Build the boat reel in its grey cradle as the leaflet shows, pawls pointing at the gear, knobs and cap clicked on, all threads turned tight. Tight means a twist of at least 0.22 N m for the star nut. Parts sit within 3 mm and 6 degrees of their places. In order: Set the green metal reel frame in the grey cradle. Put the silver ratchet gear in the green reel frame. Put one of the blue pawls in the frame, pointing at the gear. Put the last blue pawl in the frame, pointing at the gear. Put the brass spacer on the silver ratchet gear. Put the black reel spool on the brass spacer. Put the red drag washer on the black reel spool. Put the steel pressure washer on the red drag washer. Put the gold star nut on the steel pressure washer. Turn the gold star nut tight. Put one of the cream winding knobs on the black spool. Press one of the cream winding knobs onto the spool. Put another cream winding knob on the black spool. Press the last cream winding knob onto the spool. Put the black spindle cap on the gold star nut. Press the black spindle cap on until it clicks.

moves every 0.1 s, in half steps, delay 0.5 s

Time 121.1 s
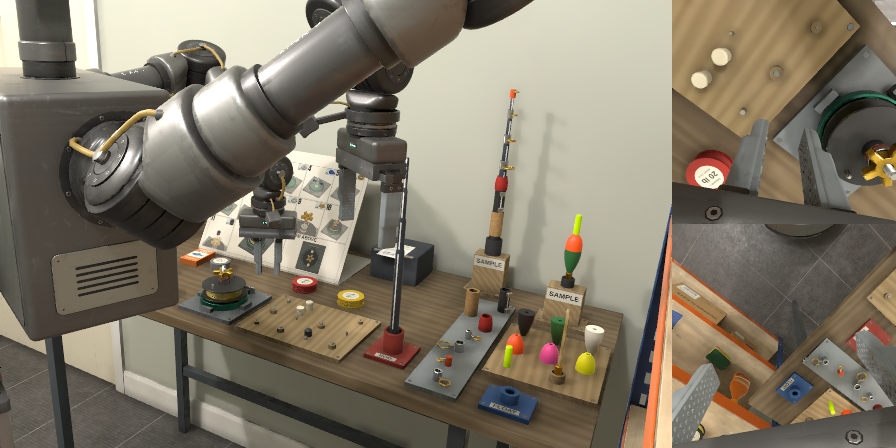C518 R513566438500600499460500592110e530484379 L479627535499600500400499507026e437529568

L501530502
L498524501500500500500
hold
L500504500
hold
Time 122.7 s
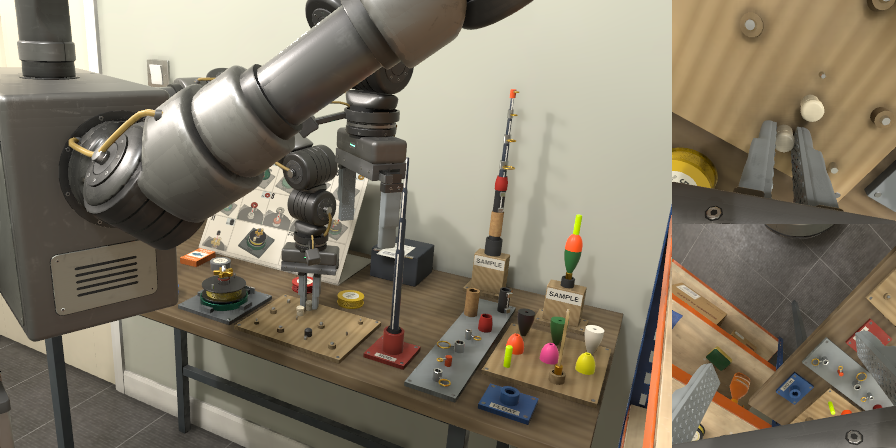C518 R513566438500600499460500592110e530485379 L493640533500600500401500515014e448539559

L472456511500506500500
L445450520500512500500
L424452527500516500500e444450548
L412458531500518500500e434452551
L406464532500520500500
L404464533498520501500
L406464532499520503500
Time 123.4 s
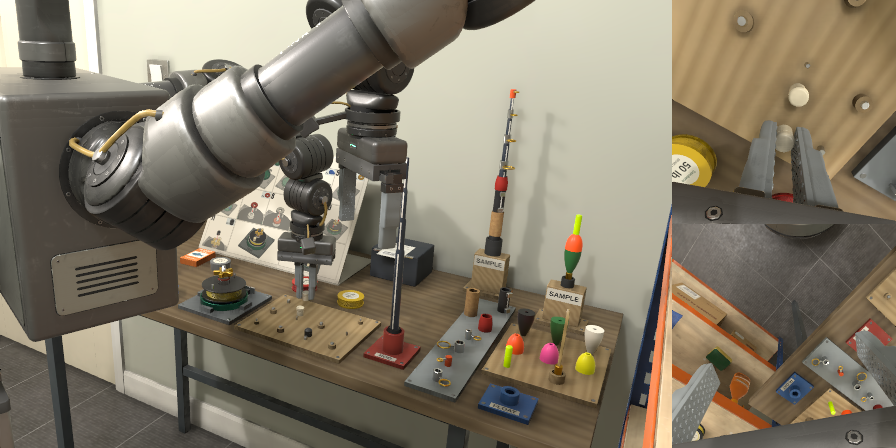C518 R514566438500600500460500592110e530485379 L486631536500600500402500520014e443532563

L409464533501520502500
L424470527501516502500
L444478518500512500500
L469488510
L488496504
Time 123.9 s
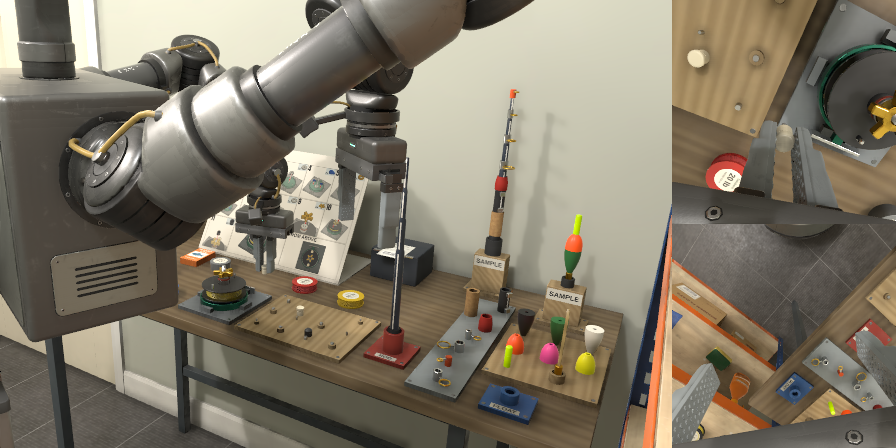C518 R513566438500600499460500592110e530485379 L465622543501600500406501535014e424522577

hold
hold
L500522500
L500544500
L500552500e516534501
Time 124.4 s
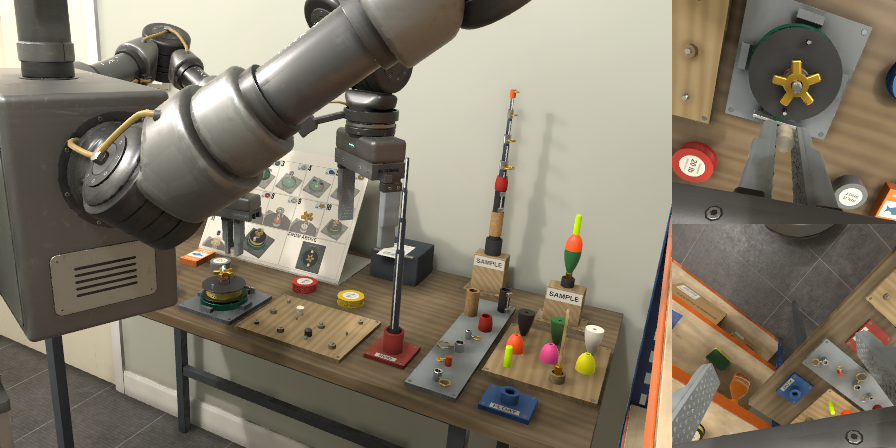C518 R513566438500600499460500592110e530485379 L452617547501600500410501544014e411518582

L503544501
L502534499
L499526498
L500514500500500500500
hold
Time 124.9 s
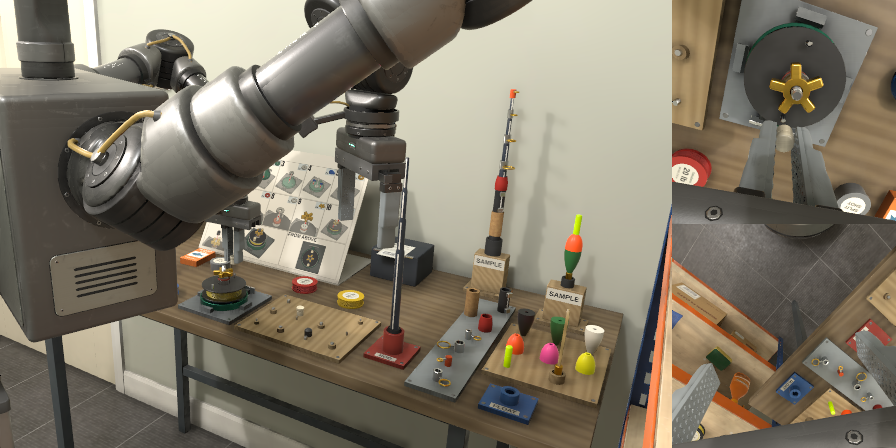C518 R513566438500600499460500592110e530485379 L452625547500600500410500544014e414523582

hold
hold
L500502500500500500510
L498502501500500500508
hold
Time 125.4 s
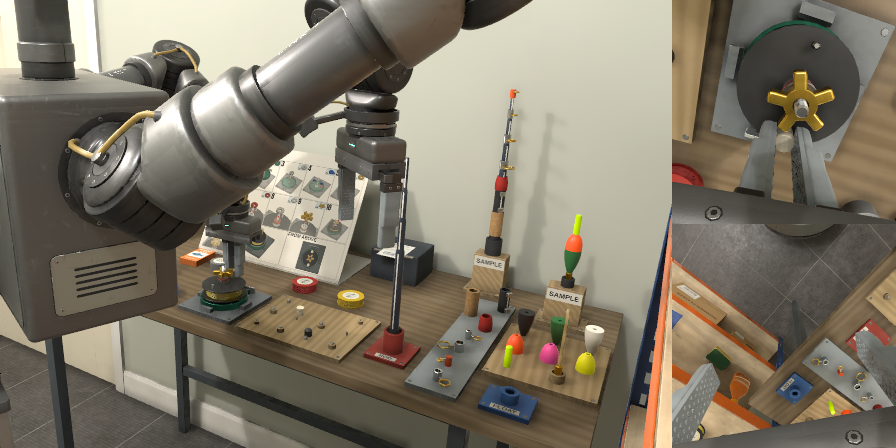C518 R513566438500600500460500592110e530485379 L452630547500600500410500544014e415527582

hold
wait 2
L502490499
L502474499
L500470500
hold
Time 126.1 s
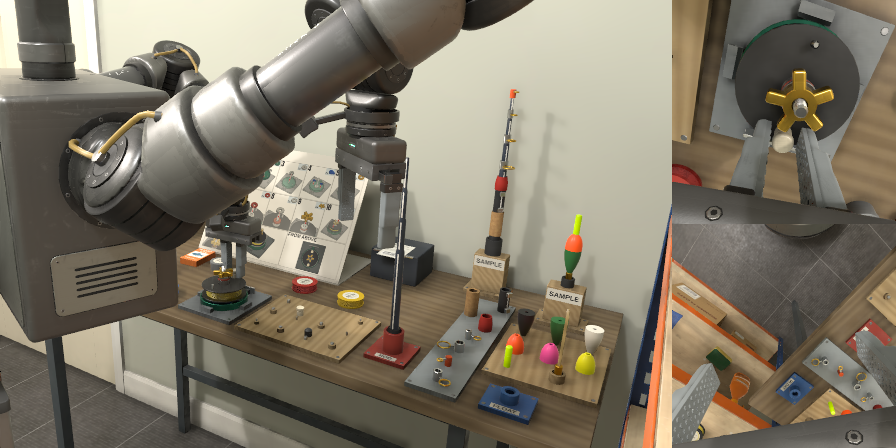C518 R513566438500600499460500592110e530485379 L452630548500600500410500544022e415527582

hold
L500500500
L500500500498500501478
hold
L500500500500500500500
L500500500
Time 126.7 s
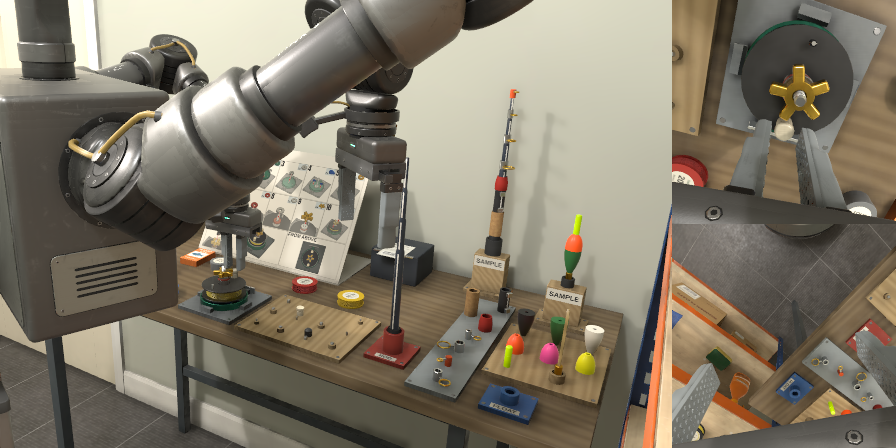C518 R513566438500600500460500592110e530485379 L452626547500600500410500544022e414524582

hold
hold
L500506500
L500516500
L500524500
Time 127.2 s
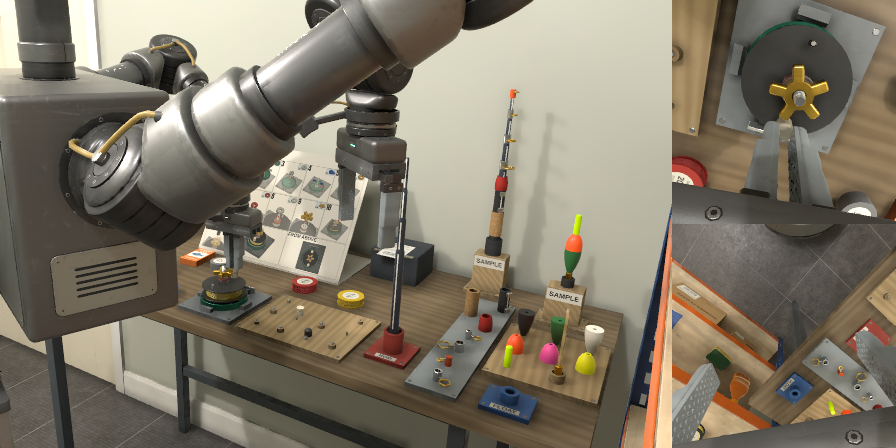C518 R513566438500600499460500592110e530485379 L452626548500600500410500544000e414524582

L500528500
L498532501
hold
L498532501
hold
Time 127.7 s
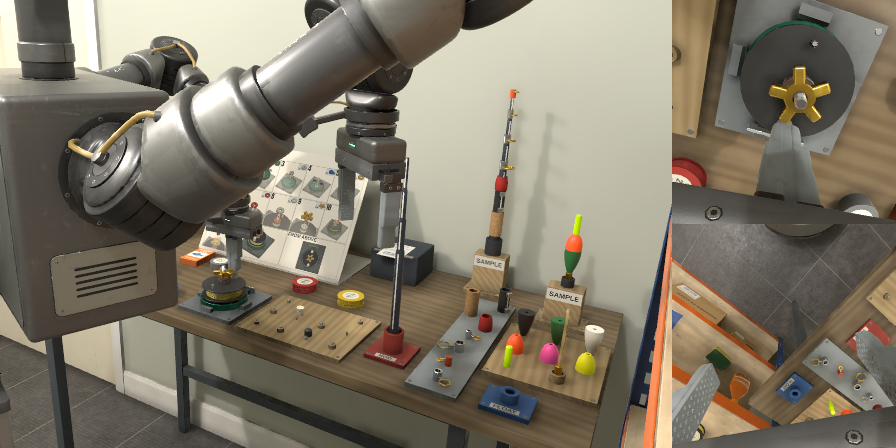C518 R513566438500600500460500592110e530485379 L452627547500600500410500544000e414525582

hold
L500504500
L504480498
L523464488498498501500
L546462471500496500526e542468473
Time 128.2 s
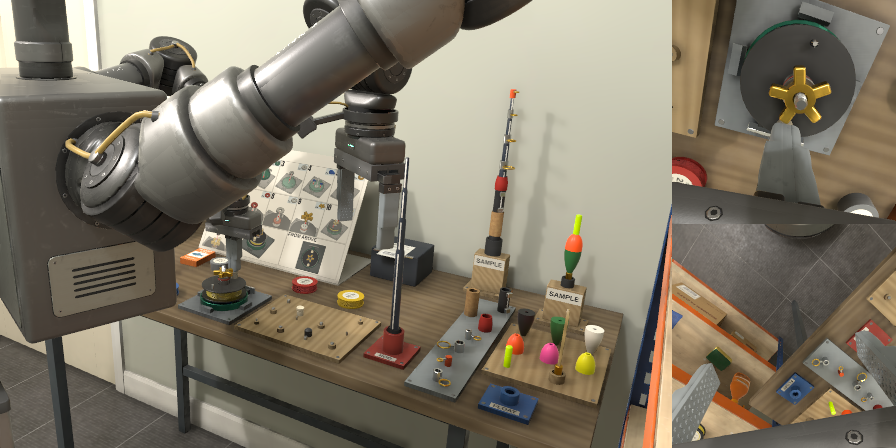C518 R513566438500600500460500592110e530485379 L452627547501600501410500544000e414525582

L566490458500494500500e570490461
L579520453500492500500
L584538453500490500500
L585538455500490500500
L584536453500492500500
L579534453501492497500
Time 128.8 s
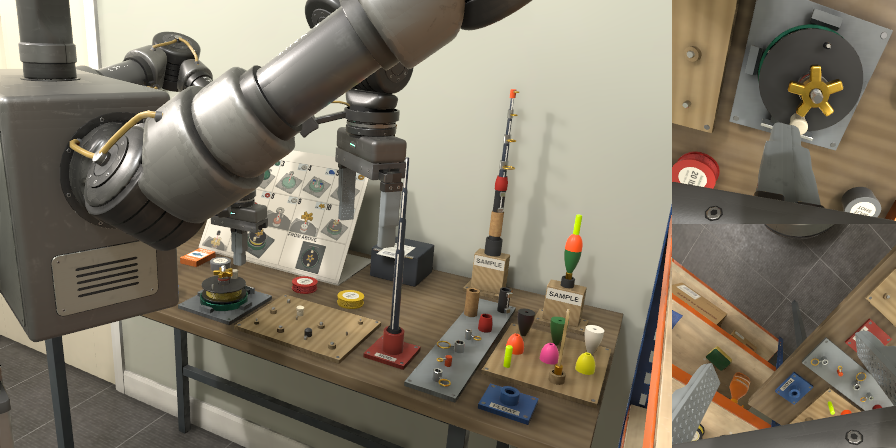C518 R513566438500600499460501592110e530484379 L459621544500600500409500542000e422521578

L567530460501494497500
L552526470500496500500
L528526485500498500500
L509530495
L498530501
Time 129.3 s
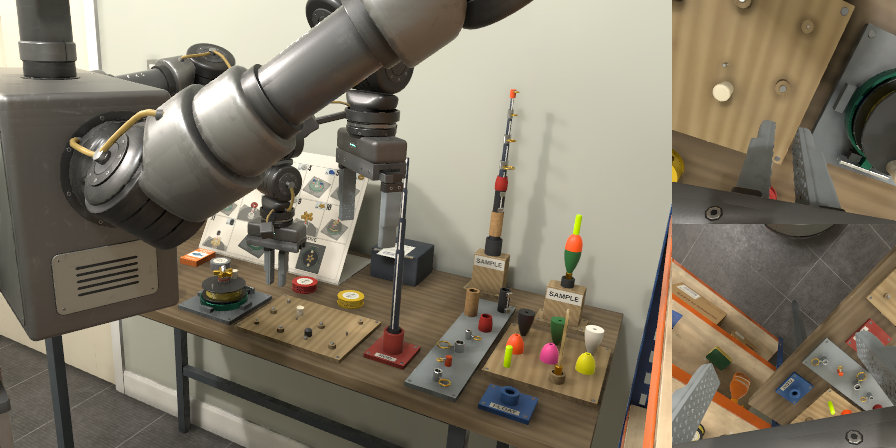C518 R513566438500600499460501592110e530484379 L480630532499600500406499535026e442530564

L498524501
L500514500
hold
hold
hold
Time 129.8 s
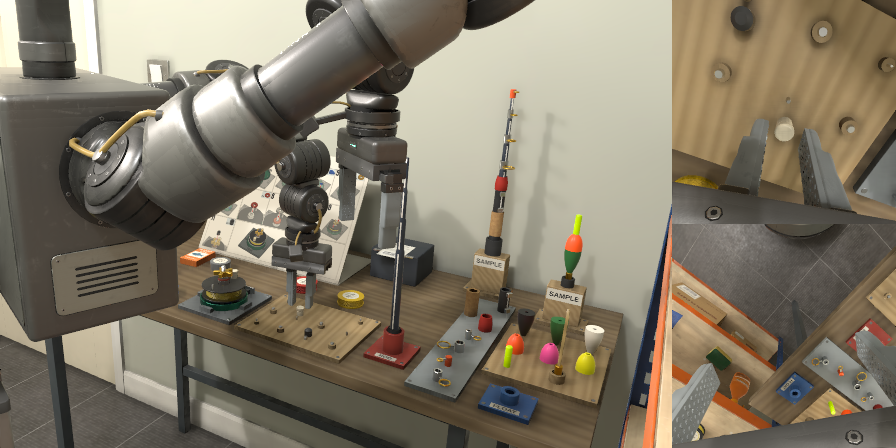C518 R513566438500600499460500592110e530485379 L489638526499600500405499532026e448536558

L498500501500498500474
hold
L500500500500500500500
hold
hold
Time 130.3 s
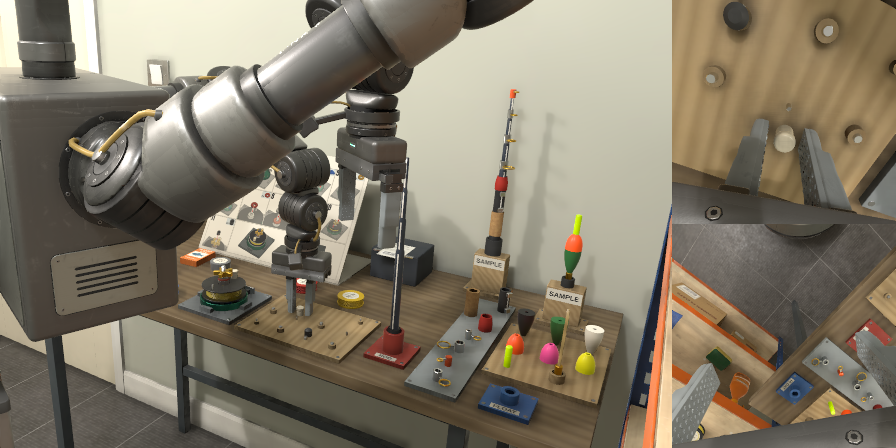C518 R513566438500600499460500592110e530485379 L489640526499600500405500532026e448538558

hold
L500486500
L494470501
L468456503500502500500
L438450506500506500500
L415452511500508500500
L401458514500508500500e441458547
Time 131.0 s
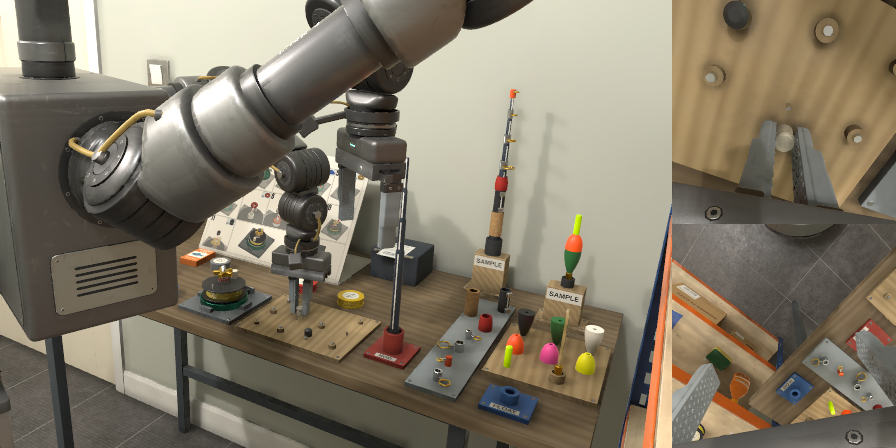C518 R513566438500600499460500592110e530485379 L489640527499600500405499532014e448537558

L396464512498508501500e437462547
L397464511498508501500e435466544
L397464511499508503500e436468538
L400466512501508502500e438470533
L415472511501506502500e443474530
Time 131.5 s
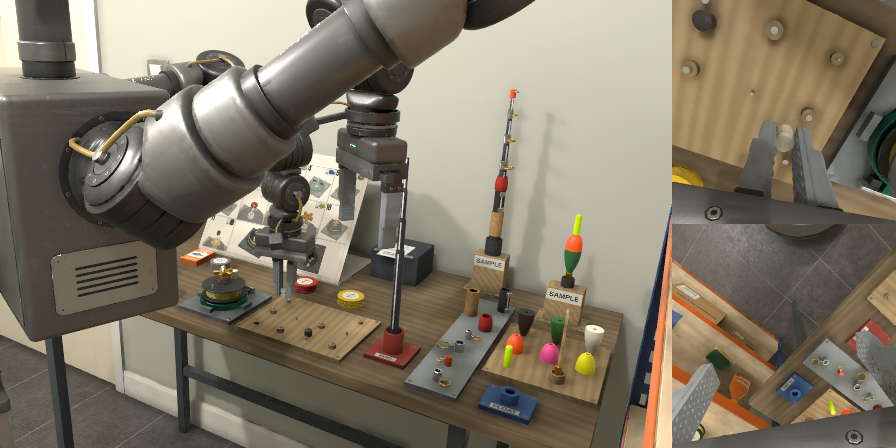C518 R513566438500600499460500592110e530485379 L473628529500600500407500536014e438527567

L437478509500504500500e453482523
L464488505499502503500e474490511
Le494494501
hold
hold
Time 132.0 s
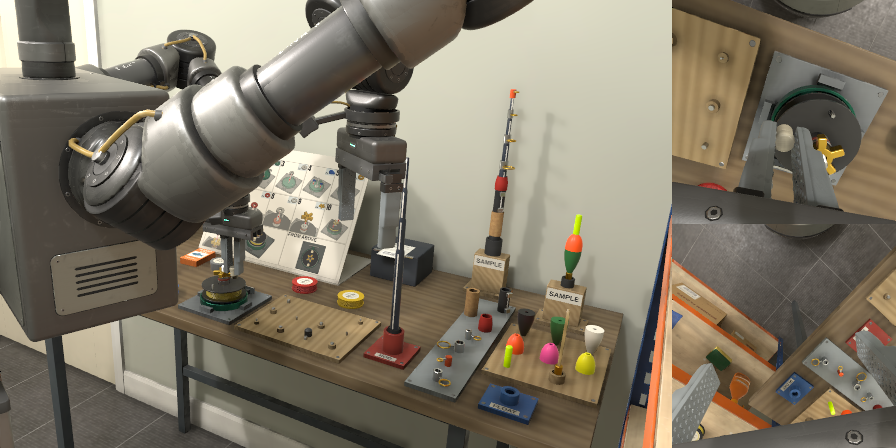C518 R513566438500600499460500592110e530485379 L450620531501600500409500542014e422519577

L499522498
L497544499
L498552501501500497500
L503544501
L502534499
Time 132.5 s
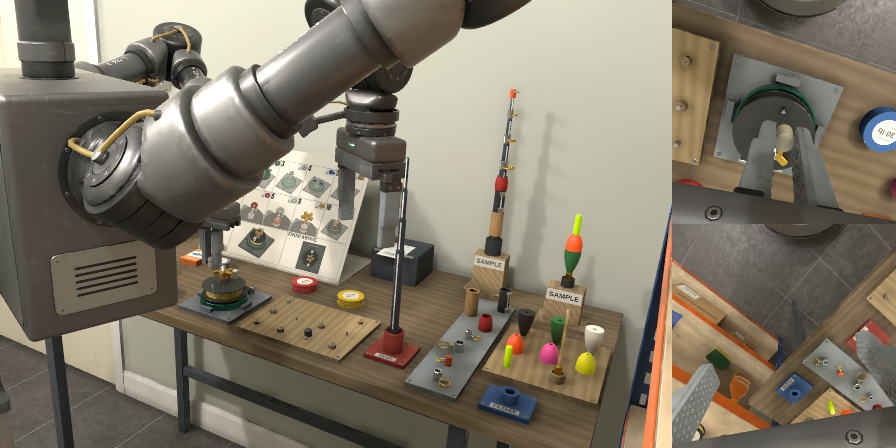C518 R513566438500600499460500592110e530485379 L444617532499600500410499543014e419517578

L499526498
hold
hold
L500502500
L500502500
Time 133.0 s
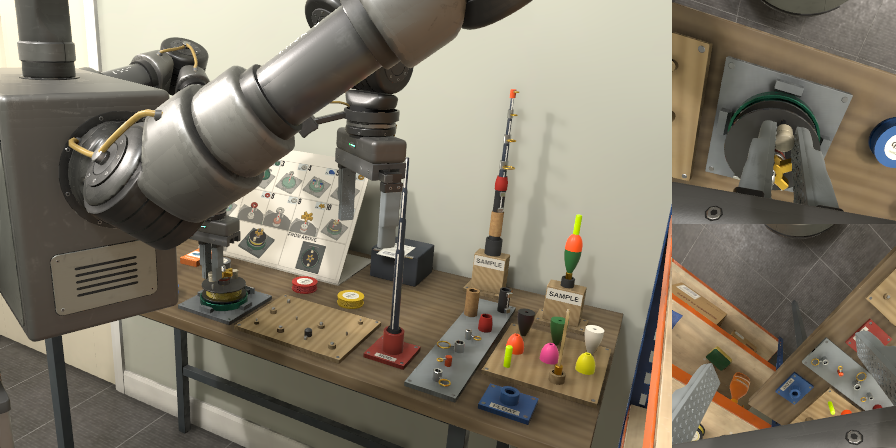C518 R513566438500600499460500592110e530485379 L444628532500600500410500544014e421528579

L500502500500500500510
L500502500500500500508
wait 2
L500498500
L500492500
L500486500
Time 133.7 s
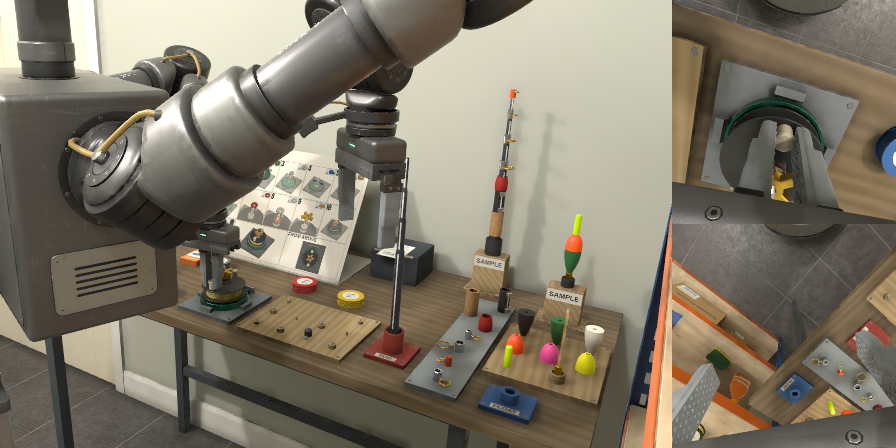C518 R513566438500600500460500592110e530485379 L444630532501600501410500543014e422529579

L500480500
L499478498498500501500
L499484498
hold
hold
